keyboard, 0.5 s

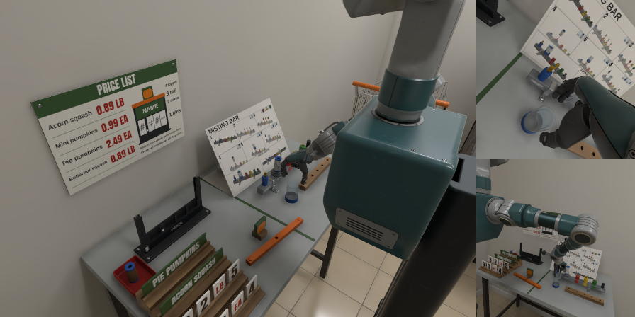R 218 719 917, 0 100 0, -76 0 65, 65, tips 15 7 125, 24 87 125, 7 87 125, -10 40 66, -21 39 60. Base. Camera 833, 0 57 82, 100 0 0

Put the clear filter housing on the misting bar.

> d2 f38 w1 x8 thumb 0 2 0 index 0 -1 0 middle -1 0 0 ring 0 0 -1 little 1 0 0
